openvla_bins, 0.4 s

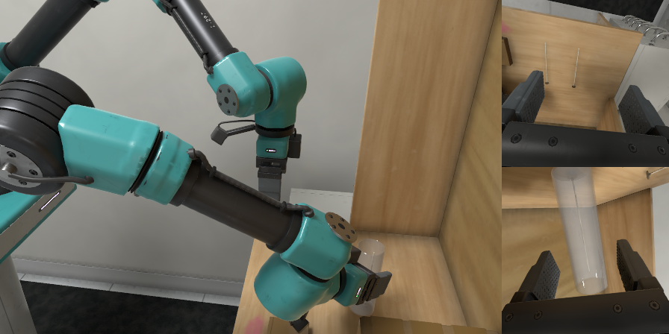R 183 171 755, 68 8 73, -66 -37 65, 72. L 42 24 859, 0 87 49, 17 -48 86, 94. Camera 623, 0 -87 -49

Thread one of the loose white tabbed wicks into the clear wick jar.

140 128 140 128 127 128 152 128 128 128 128 128 128 255
